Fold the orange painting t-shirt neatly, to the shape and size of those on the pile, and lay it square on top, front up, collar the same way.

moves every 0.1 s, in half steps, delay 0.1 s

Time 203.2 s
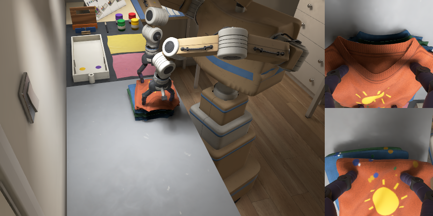C541 R499684515500600500599500515073t500455646i500544646e485593563 L507686479492596528404500473104t500561647i500440647e565599445

L503500500t500499500
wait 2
Li500501500
hold
Lt500499500
R503498500
R503500500
R503502500
R503502500
R503502500 Lt500499500
R503502500 Lt500499499
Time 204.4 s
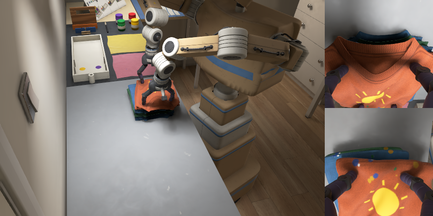C541 R499685515500600500599500515073t500455646i500544646e485593563 L507686479492596528404500473104t500561646i500440647e565599445

R503502500
hold
R503500500
R503496500 L503498500
Lt500499501
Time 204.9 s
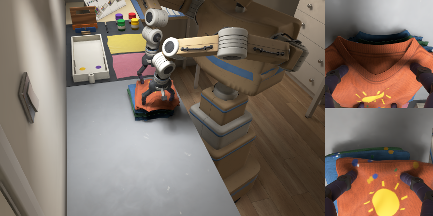C541 R499686515500600500599500515073t500455646i500544646e485594562 L507686479492596528404500473104t500560645i500440647e565599445

hold
L503498500
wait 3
R500500500
R499498501
R496498501500498500500i500501501
R496498501 L501500501
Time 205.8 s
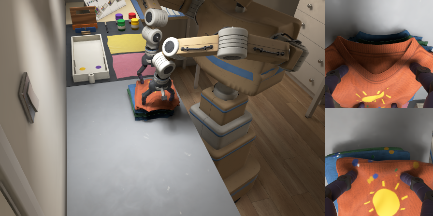C541 R499685515500600500599500515073t500455646i500544646e485594563 L507686479492596528404500473104t500560646i500440647e565599445

R496498501500498500500
R496498501500498500500 L500498503t500500501
R494498503501496501500t500502500i500497500 Li500501500
R494500503t500507500i500490499
R496498501500498500500t500512499i500483498 L501500501
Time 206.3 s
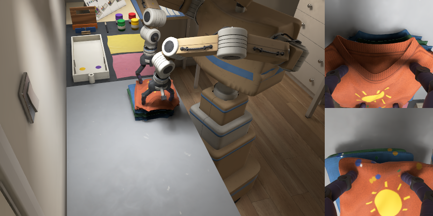C541 R497685515500600500599500517073t500456646i500545647e485594563 L506686479492596528404500473104t500560647i500440646e565599446

R496498501500498500500i500486498
R497498503t500509499i500491499 L500498503t500500499
R499498501t500506500i500496500 L501498501
Lt500501499
Rt500503500 L503500500i500501501
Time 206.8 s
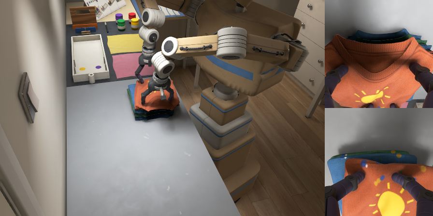C541 R495686516500600501598500518044t500469645i500529645e485594564 L506686480492596528404500473103t500560646i500440646e565599446

hold
Lt500501500
hold
Ri500501501
Lt500501500i500501500
Rt500499501i500502501
Rt500492502i500508501
Rt500482501i500517500
Rt500479500i500520500
Rt500482499
